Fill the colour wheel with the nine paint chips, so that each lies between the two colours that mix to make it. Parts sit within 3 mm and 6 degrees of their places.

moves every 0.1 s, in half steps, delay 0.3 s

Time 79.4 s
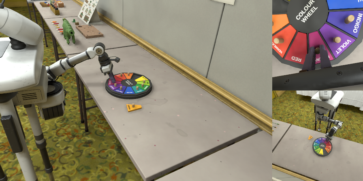C532 R468670548536593500500500400012e368656534

hold
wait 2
R500488500
R500474500500496500500
R502462498500484500500
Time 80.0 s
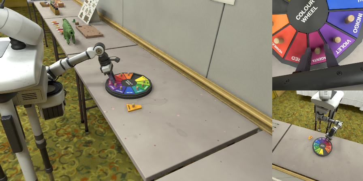C532 R468670548536593500500500400031e368656534

R505460491500470500500
R519470470500452502500
R534484444500438502500
R548494421500432500500
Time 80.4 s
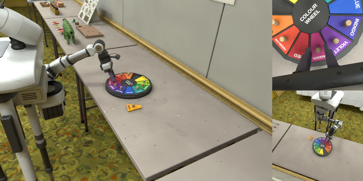C532 R468664548536593503508500400031e368653534

R553498406500430500500
R556500400500428500500
R556500400500428500500
R556500400498430500500
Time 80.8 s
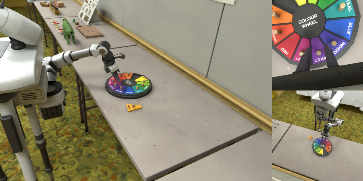C532 R476661534530594518550500414031e374641535

R554502398498430500500
R552508400498430500500e636432470
R550512404500430498500e642470473
R542516419500430498500e628490473
